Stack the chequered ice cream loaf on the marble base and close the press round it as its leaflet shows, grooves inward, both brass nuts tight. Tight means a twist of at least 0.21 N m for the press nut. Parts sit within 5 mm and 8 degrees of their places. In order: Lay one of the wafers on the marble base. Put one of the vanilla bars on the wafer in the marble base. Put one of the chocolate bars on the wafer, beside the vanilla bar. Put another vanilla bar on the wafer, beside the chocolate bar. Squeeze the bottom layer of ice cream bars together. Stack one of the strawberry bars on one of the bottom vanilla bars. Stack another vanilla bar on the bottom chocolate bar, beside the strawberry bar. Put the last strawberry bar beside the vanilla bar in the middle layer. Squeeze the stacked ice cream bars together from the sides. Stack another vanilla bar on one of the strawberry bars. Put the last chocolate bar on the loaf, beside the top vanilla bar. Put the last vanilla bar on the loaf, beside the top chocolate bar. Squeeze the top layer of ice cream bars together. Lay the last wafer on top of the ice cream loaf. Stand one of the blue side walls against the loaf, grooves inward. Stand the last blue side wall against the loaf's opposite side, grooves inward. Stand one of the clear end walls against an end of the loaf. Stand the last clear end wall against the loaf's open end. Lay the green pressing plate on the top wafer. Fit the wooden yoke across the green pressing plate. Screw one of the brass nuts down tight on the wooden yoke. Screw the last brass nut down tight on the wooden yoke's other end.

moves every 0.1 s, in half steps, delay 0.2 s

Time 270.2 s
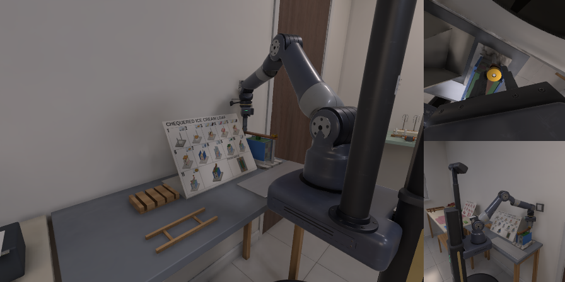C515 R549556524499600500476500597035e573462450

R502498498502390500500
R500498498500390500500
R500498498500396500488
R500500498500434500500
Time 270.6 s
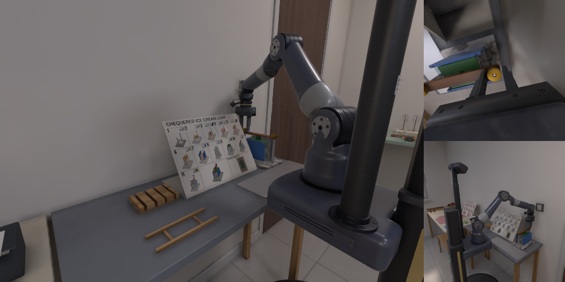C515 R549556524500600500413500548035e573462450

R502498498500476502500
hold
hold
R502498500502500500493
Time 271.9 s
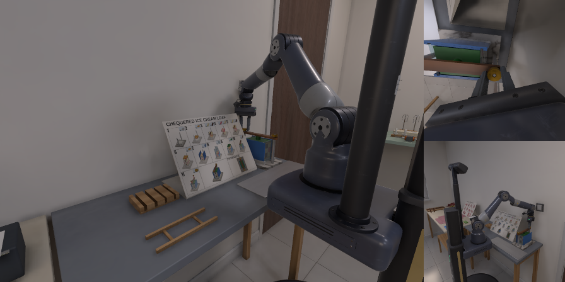C515 R549556524499600500421500561029e573462450

R502498500500612500500
R502498500500614500500
R502498498500612498500
R502498498500612498500
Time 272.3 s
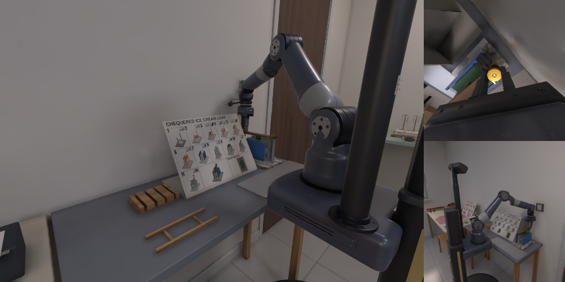C515 R549556524500600500503500600029e573462450

R502498498500612500500
R502500498500612500500
R502500498500612500500
R502500498500612500500
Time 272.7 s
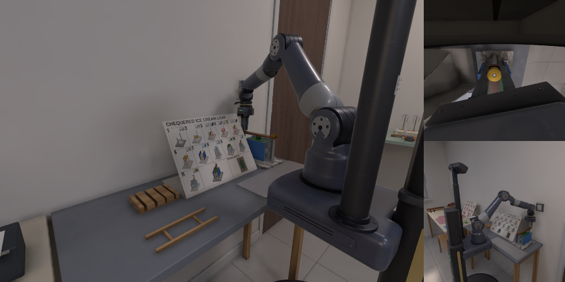C515 R549556524500600500570500572029e573462450

R502500498500612500500
R500500498500612498500
R500500498500610498500
R500500498500612500500
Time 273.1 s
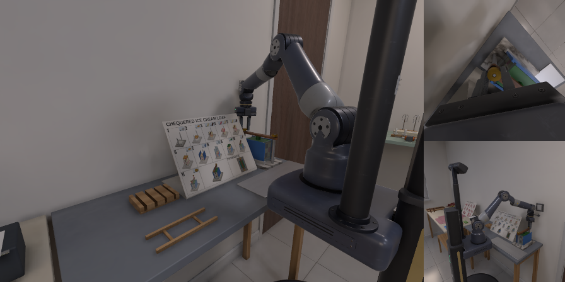C515 R550556524500600500599500485029e573462450

R500498498500612500500
R500498498500604500510
R500498498500564500507
R500498498500522500500
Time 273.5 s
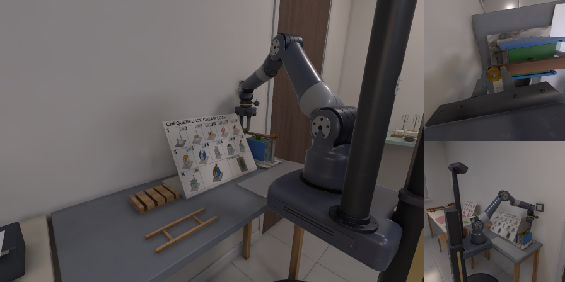C515 R550556524500600500560500420036e573462450

hold
R502500498500492500500
R502498498500452500500
R502498498500410500500
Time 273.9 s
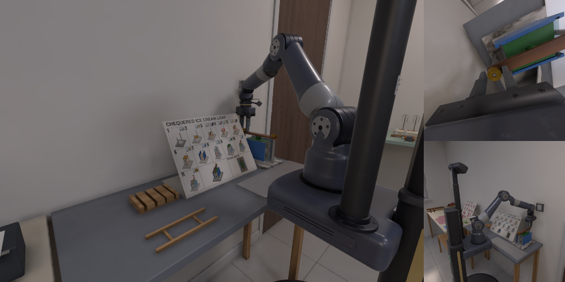C515 R549556524500600500558500419036e573462450

R500498500500392500500
R500498498500388500500
R500498498500388500500
R502498498500390502500
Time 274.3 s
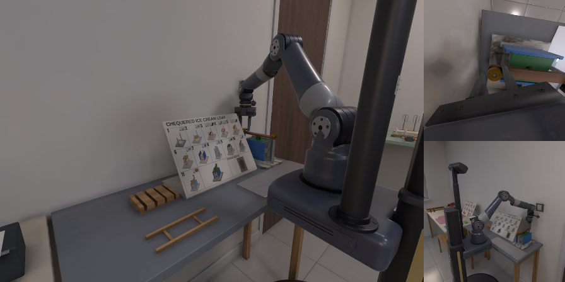C515 R549556524500600500599500490036e573462450

R502498498500388502500
R502498498500388500500
R500498498500388500500
R500498498500388500500
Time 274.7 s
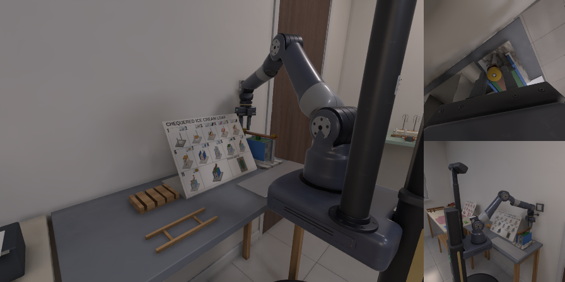C515 R550556524500600500580500560036e573462450

R502498498500388500500
R500498498500388502500
R500498500500388502500
R502500500502390500500
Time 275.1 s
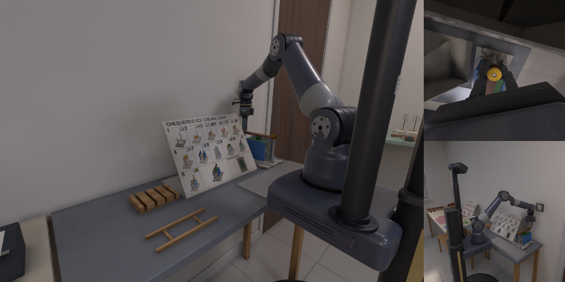C515 R549556524500600500508500600036e573462450

R502500498502388500500
R500498498500390500500
R500498498500388500500
R500498498500394500488
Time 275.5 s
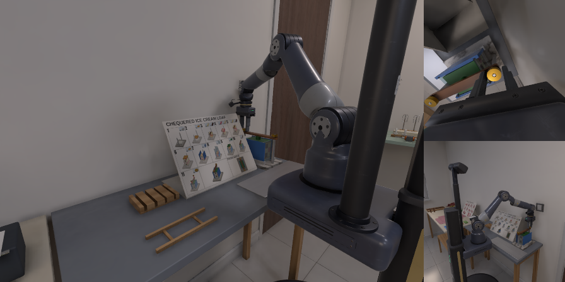C515 R550556524500600500432500573036e573462450

R502498498500436500500
R502498498500478500500
hold
hold
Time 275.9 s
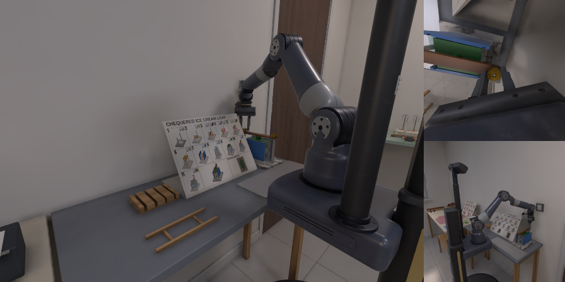C515 R550556524500600500405500530029e573462450

R500498500500502502493
R500498500500500502504
hold
hold
hold
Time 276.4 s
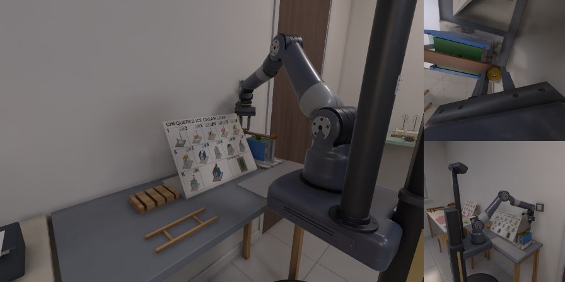C515 R550556524500600500405500530029e573462451

hold
R500498500502548500500
R500498500502594500500
R500498498500612500500
R500498498500612500500
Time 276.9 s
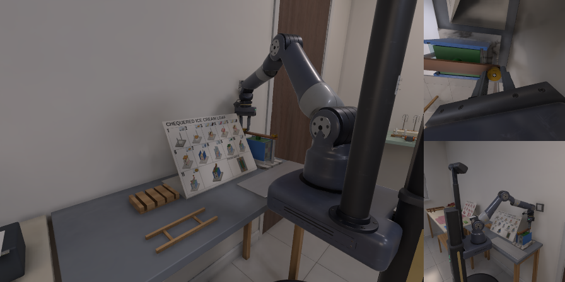C515 R550556524500600500427500569029e573462450

R502498498500612500500
R502498498500612500500
R502498498500612498500
R500498498500612498500
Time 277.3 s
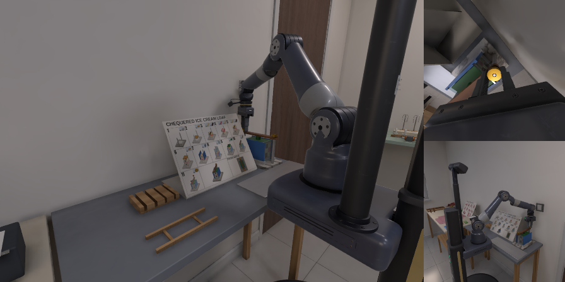C515 R550556524499600500492500600029e573462450

R500498498500612500500
R500498498500614500500
R500498498500612500500
R500498498500610500500
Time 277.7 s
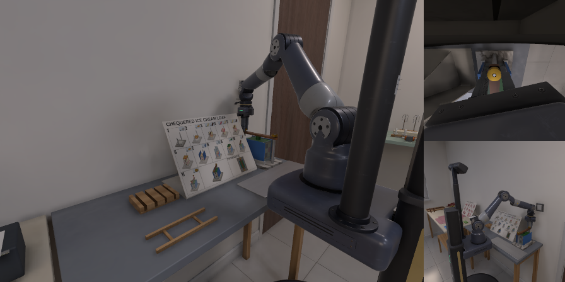C515 R550556524500600500577500564029e573462450

R500498498500612500500
R500500498500612500500
R500500498500610498500
R500500498500612498500
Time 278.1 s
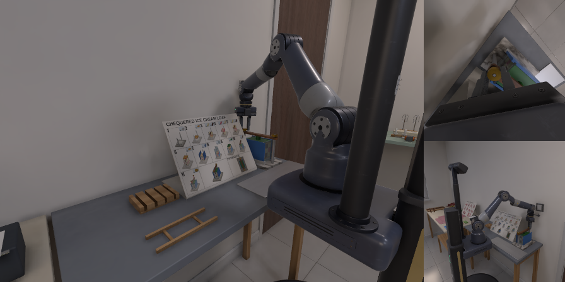C515 R550556524499600500600501495029e573462450

R500498498500614500500
R500498498500604500510
R500498498500564500507
R502498498500524500500
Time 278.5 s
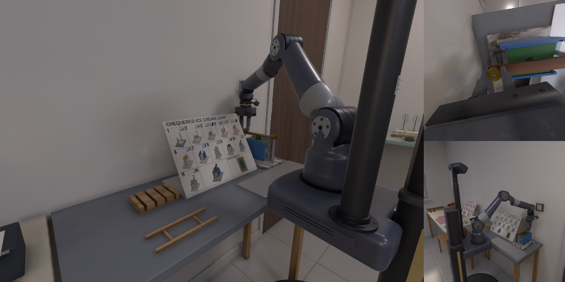C515 R550556524500600500565500424033e573462450

hold
R502500498500492500500
R500498498500452500500
R500498498500410500500
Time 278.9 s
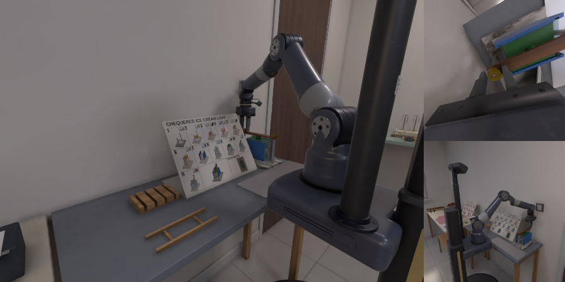C515 R550556524500600500558500418036e573462450

R500498500500392500500
R502498500500388502500
R502498498500388502500
R502498498500388500500
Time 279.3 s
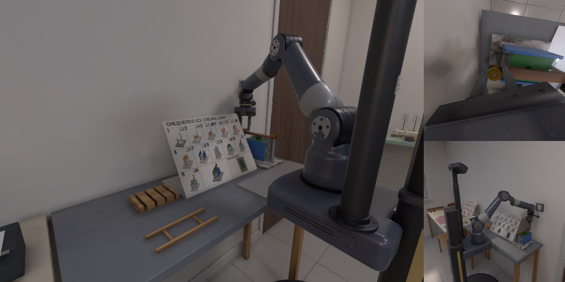C515 R549556524500600500598500480036e573462451

R500498498500388500500
R500498498500388500500
R500498498500388500500
R500498498500388502500
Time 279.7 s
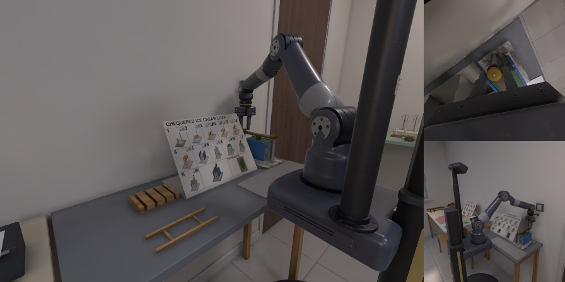C515 R550556524500600500574500568036e573462450

R502498498500388502500
R502500498500388500500
R500500498502388500500
R500498498500388502500
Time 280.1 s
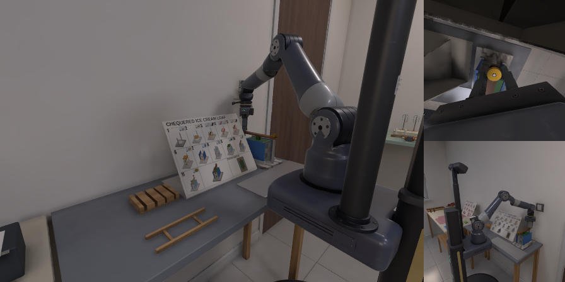C515 R549556524500600500498500600036e573462451

R502496498500388500500
R502498500500388500500
R500500498500388502500
R500500498500396502488
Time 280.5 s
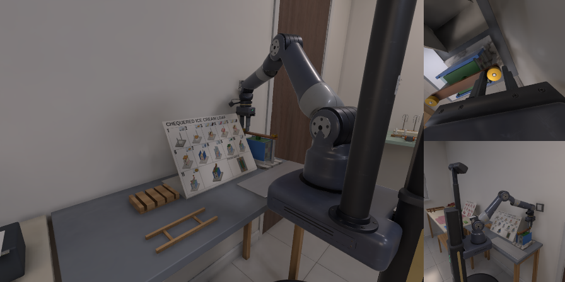C515 R550556524500600500431500572036e573462450

R502498498502436500500
R502498498502478500500
hold
hold
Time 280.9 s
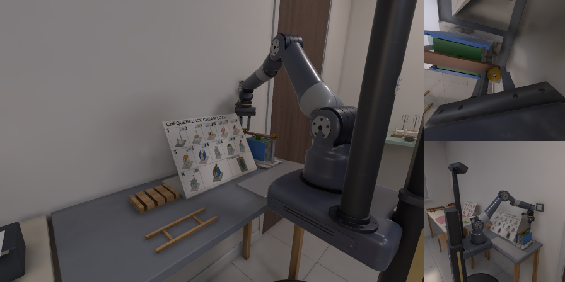C515 R550556524500600500405500530029e573462450

R500498498500502500494
hold
hold
R500498498500546500500
R500498498500594500500
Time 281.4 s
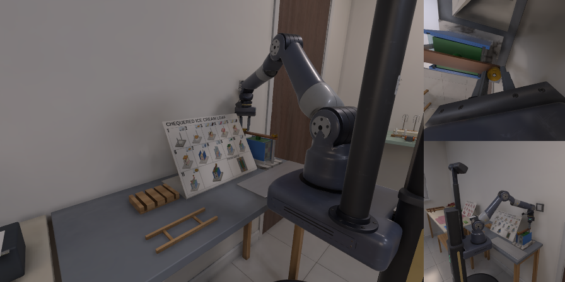C515 R550556524500600500405500530028e573462450

R500498498500610500500
R500498498500610500500
R500498498500612500500
R500498498500612500500
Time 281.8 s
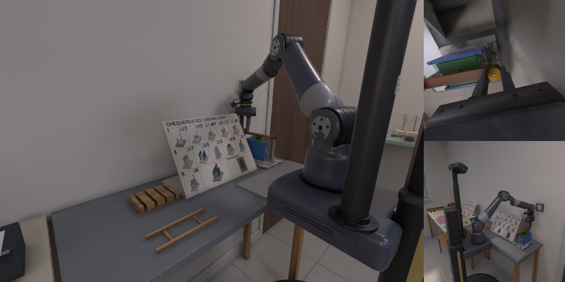C515 R550556524500600500452500588028e573462450

R500498498500614500500
R500498498500612500500
R500498498500612500500
R500498498498612500500
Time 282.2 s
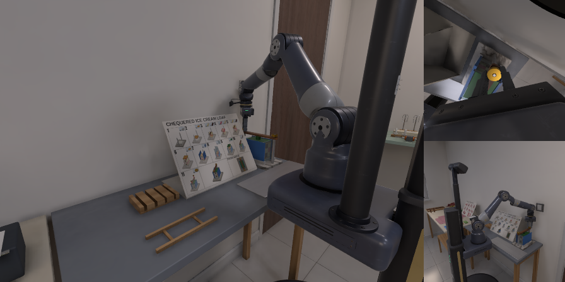C515 R550556524500600501534500594028e573462450

R500498498498610500500
R502498498500612500500
R500498498500612500500
R500498498500612500500
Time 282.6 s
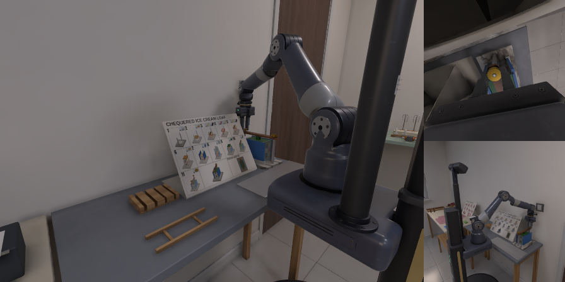C515 R550556524500600500589500547028e573462450

R500498498500610498500
R500498498500612498500
R500498498500612498500
R500498498500606500510
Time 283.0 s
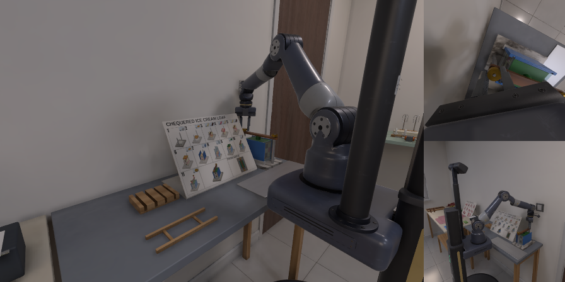C515 R550556524500600500594500465028e573462451

R500498498500564500508
R502498498500524498500
hold
R502500498500492500500
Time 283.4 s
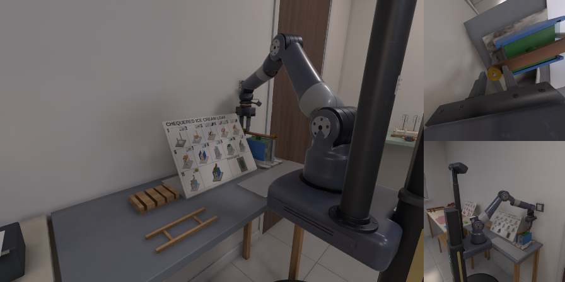C515 R549556524499600500557500418036e573462450

R502498498500452500500
R500498498500410500500
R500498498500392502500
R502498500500388502500
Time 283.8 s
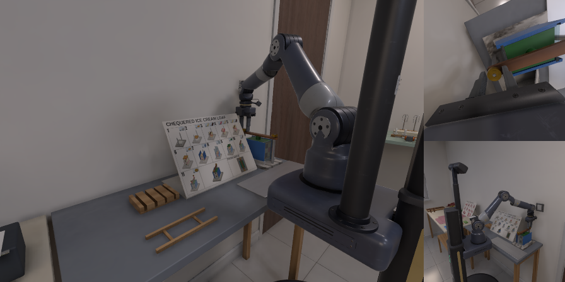C515 R550556524500600500574500433036e573462450

R502498500500388500500
R500498498500388500500
R500498498500388502500
R502498498500388502500
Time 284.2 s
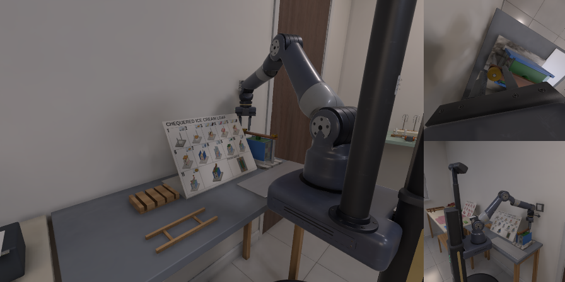C515 R550556524500600500599500511036e573462451

R502498498500388500500
R500498498500390500500
R500498498500388500500
R500500498500388500500
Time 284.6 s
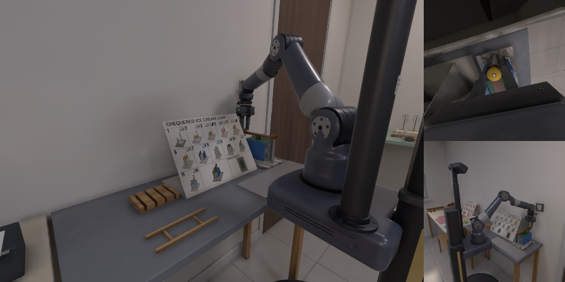C515 R550556524500600500558500582036e573462451

R500498498500390502500
R502498498500388502500
R502498498502388500500
R502498498502388500500
